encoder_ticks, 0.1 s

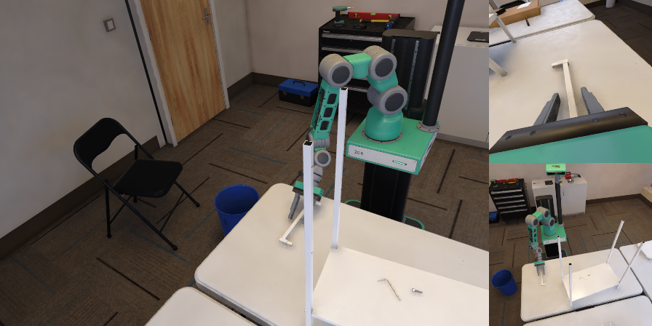R joints 44 21 55 98 -38 -29 -52, 501 -170 18, 77 0 -64, 0 -100 0, 50. Torso joints 541. Camera 1398 333 1050, -63 -52 -58, -57 82 -11
2553,2290,2678,3158,1620,1721,1454,50,541

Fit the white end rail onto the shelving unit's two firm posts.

2553,2291,2678,3157,1621,1721,1454,10,541
